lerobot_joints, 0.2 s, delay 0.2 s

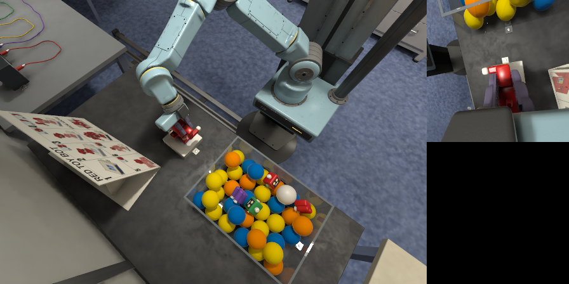R joints 64 52 63 90 -40 82 -116, 544 -164 161, -3 50 -87, 100 0 -3, 21. Torso joints 459. Base. Camera 747 112 763, -32 -26 -91, -64 77 1
{"j1.pos": 63.6, "j2.pos": 52.1, "j3.pos": 63.1, "j4.pos": 90.2, "j5.pos": -40.0, "j6.pos": 81.6, "j7.pos": -115.7, "grip.pos": 29, "t1.pos": 459.0, "forward.pos": 0.0, "left.pos": 0.0, "turn_left.pos": 0.0}

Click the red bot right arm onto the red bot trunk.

{"j1.pos": 63.5, "j2.pos": 52.6, "j3.pos": 62.8, "j4.pos": 90.6, "j5.pos": -40.1, "j6.pos": 80.7, "j7.pos": -115.5, "grip.pos": 0, "t1.pos": 459.0, "forward.pos": 0.0, "left.pos": -0.1, "turn_left.pos": 0.0}
